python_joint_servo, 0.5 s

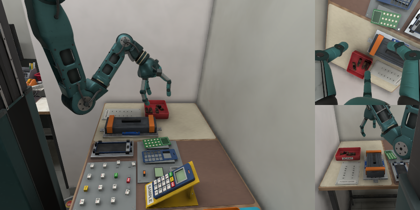R joints -38 2 135 -39 -94 -149, 401 129 167, 25 -5 -97, -95 19 -26, 101, tips 0 -58 153, 51 30 153, -51 30 153. Torso joints 742. Base. Camera 280 -575 496, 17 87 -46, 99 -16 5
arm.servo_j([-0.669, 0.030, 2.361, -0.677, -1.633, -2.596])
arm.gripper.move(0.101)
arm.move_thumb(0.000, -0.058, 0.153)
arm.move_index(0.051, 0.030, 0.153)
arm.move_middle(-0.051, 0.030, 0.153)
torso.move(0.742)
base.move(0.000, 0.000, 0.000)

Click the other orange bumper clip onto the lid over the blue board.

finish()
